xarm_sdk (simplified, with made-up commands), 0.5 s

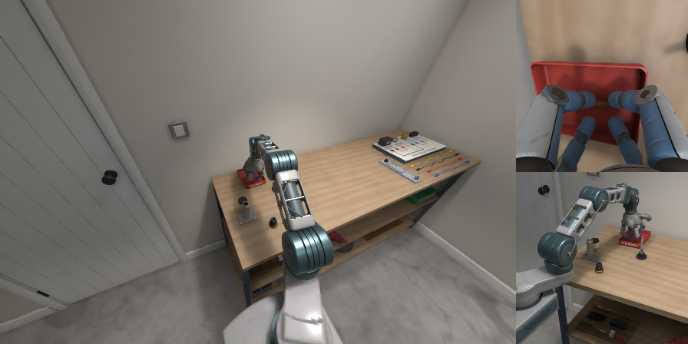R 780 -116 905, 24 2 -97, -74 65 -17, 33, tips 0 -26 157, 26 0 158, 0 26 157, -26 0 157. Base. Camera 21 133 1572, 73 -27 -62, -35 -94 0
arm.set_servo_cartesian([779.5, -115.7, 905.2, -170.0, 9.8, -129.3])
arm.set_gripper_position(172)
arm.move_thumb(0.0, -25.8, 157.2)
arm.move_index(25.6, 0.0, 157.5)
arm.move_middle(0.0, 25.7, 156.9)
arm.move_ring(-25.5, 0.0, 157.3)
base.move(0.0, 0.0, 0.0)

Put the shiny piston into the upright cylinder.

arm.set_servo_cartesian([738.2, -150.4, 1000.7, -174.5, 6.4, -138.9])
arm.move_thumb(0.0, -25.7, 157.2)
arm.move_index(25.5, 0.0, 157.6)
arm.move_middle(0.0, 25.6, 157.0)
arm.move_ring(-26.2, 0.0, 157.4)
